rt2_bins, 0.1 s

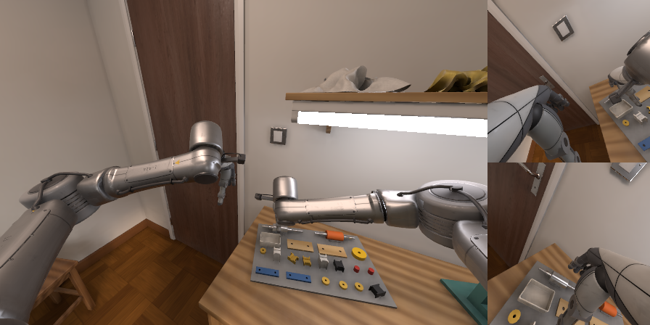R 730 -38 162, -1 0 -100, 99 -12 -1, 104, tips 9 -10 133, 25 112 135, 6 113 135, -11 113 131. L 634 151 338, 0 0 -100, -100 0 0, 104, tips 9 10 133, 25 -112 135, 6 -113 135, -11 -113 131. Base. Head 9 22. Camera 150 15 647, 91 15 -38, 16 -99 0

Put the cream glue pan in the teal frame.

0 128 128 128 128 128 128 0 128 128 128 128 128 128 128 128 128 128 128 128 128 128 128 128 128 128 0 128 128 128 128 128 128 128 128 128 128 128 128 132 118 132 128 128
